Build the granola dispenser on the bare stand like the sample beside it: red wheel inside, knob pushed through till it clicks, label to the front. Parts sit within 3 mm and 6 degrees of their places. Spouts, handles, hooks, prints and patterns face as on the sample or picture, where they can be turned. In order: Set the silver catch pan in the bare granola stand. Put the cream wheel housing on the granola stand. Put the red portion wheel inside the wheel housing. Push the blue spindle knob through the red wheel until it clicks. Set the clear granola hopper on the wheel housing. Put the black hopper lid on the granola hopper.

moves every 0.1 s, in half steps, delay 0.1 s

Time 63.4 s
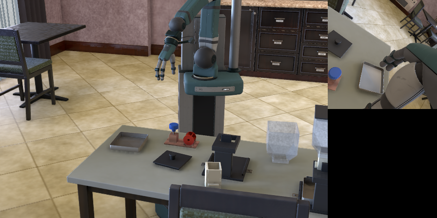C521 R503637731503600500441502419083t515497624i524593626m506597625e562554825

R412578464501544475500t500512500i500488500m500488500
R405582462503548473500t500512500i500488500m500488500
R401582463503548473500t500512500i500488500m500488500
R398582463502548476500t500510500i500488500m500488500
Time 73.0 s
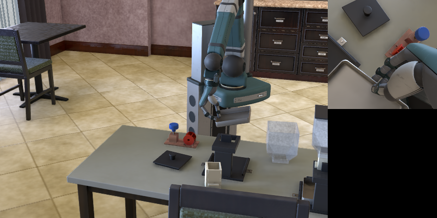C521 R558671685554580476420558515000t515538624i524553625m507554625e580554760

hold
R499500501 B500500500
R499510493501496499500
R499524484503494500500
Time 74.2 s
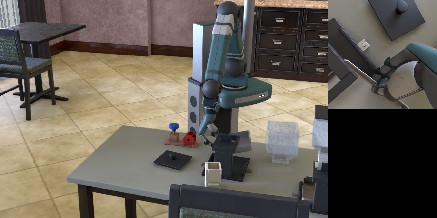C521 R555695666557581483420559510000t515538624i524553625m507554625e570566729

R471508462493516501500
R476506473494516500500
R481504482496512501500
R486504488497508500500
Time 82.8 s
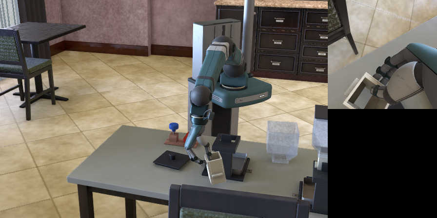C521 R538678606554583486416553485006t516535624i524555625m506556625e563597702

R527376503489454515500
R538380512491452517500
R541398539492450518500
R541418571493450520500
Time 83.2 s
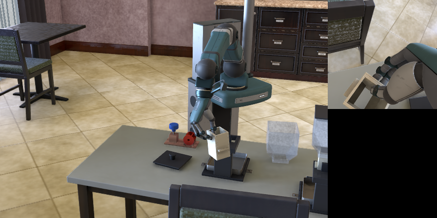C521 R543653607547588496421541455005t516535624i524555624m506555625e567584709

R550446593495450521500
R559476597496450520500
R561498590498452518500
R556508579499456517500
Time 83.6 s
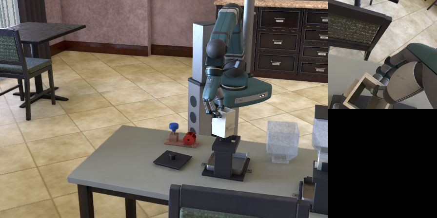C521 R553642625533594507438527426005t516535624i524555624m506555625e575566729

R549516566501460516500
R542520551501466513500
R531526534501472510500
R522528518500478508500
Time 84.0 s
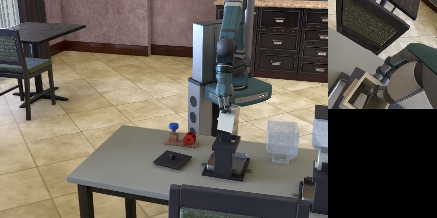C521 R562645640518598513459519411005t516535624i524555624m506555625e580559742

R510524505500486506500
R503516497501492504500
R502508496501496501500t499509498i499496499
hold
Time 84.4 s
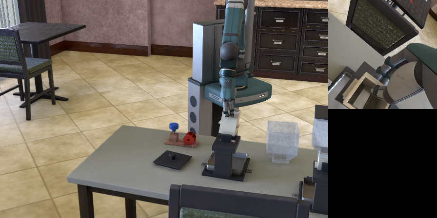C521 R564650642511598515469518406005t516535624i524555624m506555625e581559742

hold
Rt500509497i499495498m500493497
R499500499
R497502497497502500500
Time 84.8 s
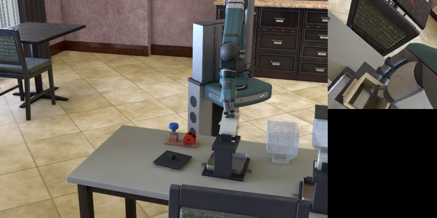C521 R565650642511598515470518406005t515535624i524555625m506555625e581559742

R495504494494504500500
R496508496
R497512497
R499512499
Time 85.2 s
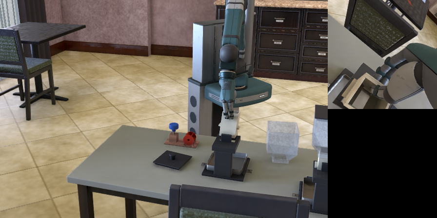C521 R564651641511599512468515406005t515535624i524554625m507555625e581559742

R500510500
R504506499
R507502499
R506500500t501510497m499493497
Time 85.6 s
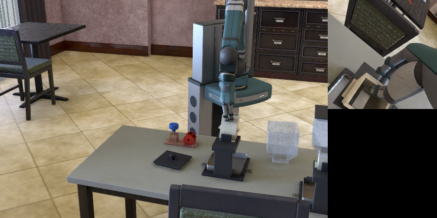C521 R564653641511599512468515406005t515535624i524554625m507555625e581559741

R503504500
R499512496506502497500
R495518491511502498500
R492522488516500496500
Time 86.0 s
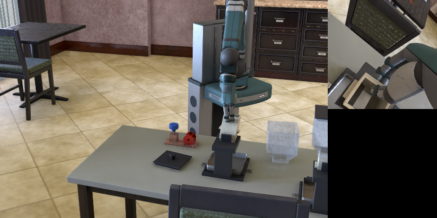C521 R565655641512598514468517407005t515535624i524554625m507555625e580560739

R491526487517500498500
R491526490513500496500
R492524497509500498500
R493522501506500500500
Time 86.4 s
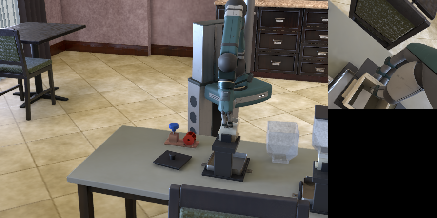C521 R563660638514596524468528409005t515535624i524554624m507555625e578564731

R493520501503500500500
R494514500503500500500
hold
hold
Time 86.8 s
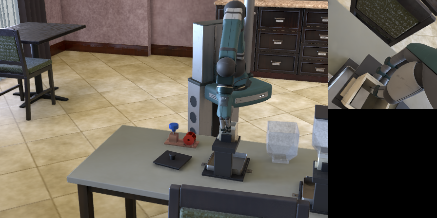C521 R562664638514595527468530410005t515535624i524554624m507555625e577566729

Rt501508498i499497500m499494497
R499500501t501503499i500499500m500498499
Rt500499500i500501500m500501500
R499496501t500497500i500503500m500503500
R500480503t500495500i500506500m500505500
R497460506t500485500i502517501m500518500
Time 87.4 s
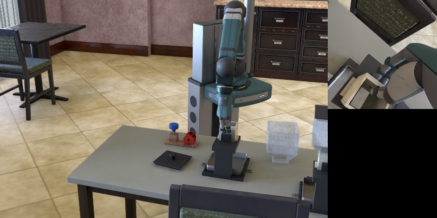C521 R562663638514595528469531410008t515533624i524556625m507557625e577566729

R483444529500498503500t500489500i500515500m500515500
R466442558500498506500
R454464586501498504500i499504500
R449498598505498506500t501500500
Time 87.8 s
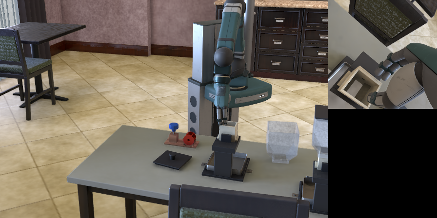C521 R558653645512595527469530410036t514521624i524571625m507572625e578561737

R449540595508498503500
R451568591511498503500
R448578588514500501500
R444576587517502498500
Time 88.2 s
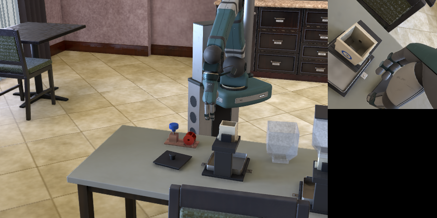C521 R548659665509594532469533411037t515521624i524573625m507573625e577557747

R440574585520504495500
R437574585522506491500
R438574584523508490500
R443572577523508487500
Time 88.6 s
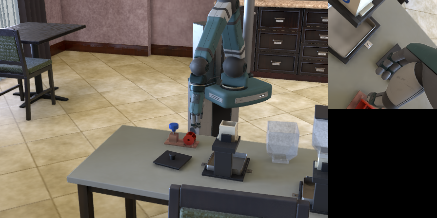C521 R536675683513589544468546417037t515521624i524573625m507573625e570560744

R458558558519506488500
R474540534512502492500
R488520516504500496500
R496506504501500499500
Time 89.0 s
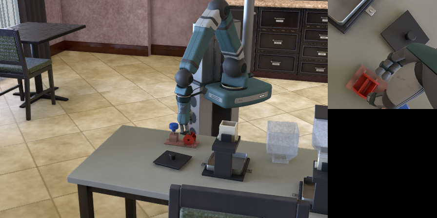C521 R527687696523581555469559426037t515521624i524573625m507573625e560565738

hold
hold
R503504497500494500500t500505500i500495500m500495500
R506512495500490500500
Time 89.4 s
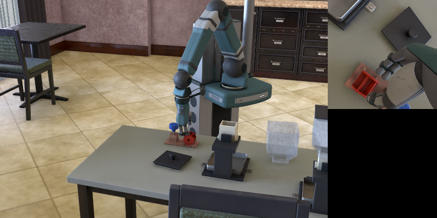C521 R527688697523580555469560426037t515521624i524573625m507573625e559565738

R506528495500490500500i500495500m500495500
R503538497500492500500t500503500i500495500m500495500
R501538499t500503500i500495500m500495500
R501532499t500503500i500495500m500495500
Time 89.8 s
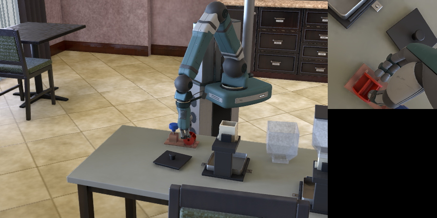C521 R527693696520580557474560424026t515526624i524567625m507567625e558568735

R500522500t500504500i500495500m500495500
R500516500t500504500i500495500m500495500
Rt500504500i500494500m500495500
Rt500504500i500494500m500494500
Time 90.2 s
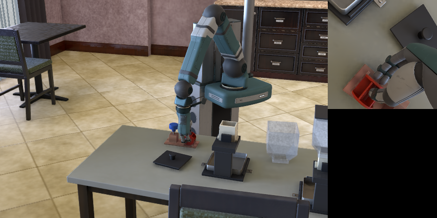C521 R527699696519580557475560424016t516530624i524560626m507561625e555570732

Rt499504500i500494500m500494500
Rt499504500i500494500m500494500
Rt500501500i499498499m500499499
Rt501505498i499498498m499498498
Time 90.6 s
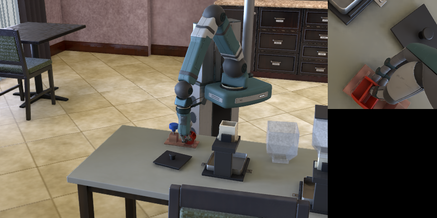C521 R527699696519580557475560424006t515534624i525554626m507554626e555570732

Rt501509497i498497498m499497498
Rt501511496i499496498m499496497
Rt501509497m500496498
R500496500i499495499m500495498
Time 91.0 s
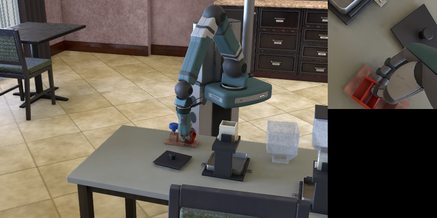C521 R527699696519580557475560424002t515536623i523553625m506553625e555570732

R500486500e500486500
R500476500i499495498e499476499
R500468500t501509498i499494498e499468499
R500462500e500462500
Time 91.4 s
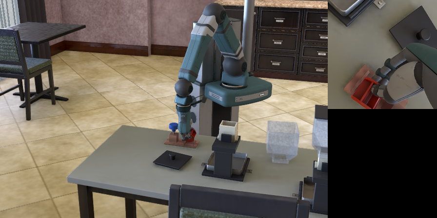C521 R527696696519580557474560424001t515536623i523553625m506553625e555567732

R500454500e501456501
R500446500t501510497m499494498e504452504
R500452500e503454503
R500454500e501456501
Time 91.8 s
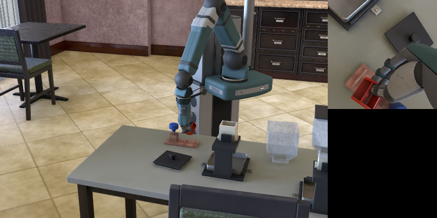C521 R527686696519580557474560424001t515536624i524552625m506553625e556558733

R500458500e500458500
R500456500e500458500
R500460500e499458499
R500460500e499458499
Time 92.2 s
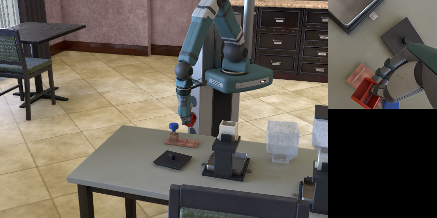C521 R527677696519580557475560424001t516536624i524552625m506552625e556549733

R500458500e500458500
R500458500e500458500
R500456500e501456501
R500458500e500458500
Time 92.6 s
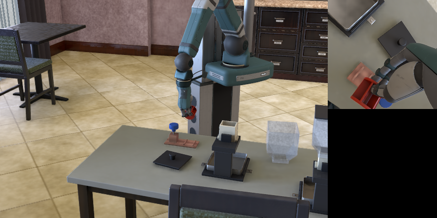C521 R527668696519580557474560424001t516536624i524552625m506552625e556540733

R500460500e499458499
R500458500e499458499
R500456500e500456500
R500456500t500510497m500494497e500456500
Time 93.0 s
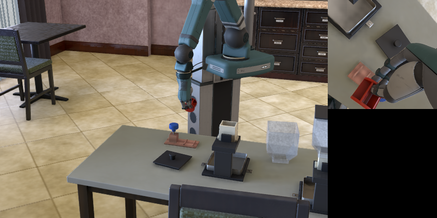C521 R527659696519580557475560424001t516536624i524552625m506552625e556531733

R500458500e500456500
R500456500e501456501
R500456500e501458501
R500460500e500460500
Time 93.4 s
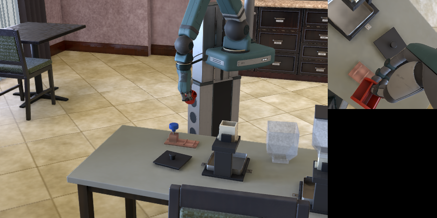C521 R527650696519580557474560424001t515536624i524552625m506552625e556522733

R500462500e499460499
R500458500e500458500
R500458500e500458500
R500460500e499460499
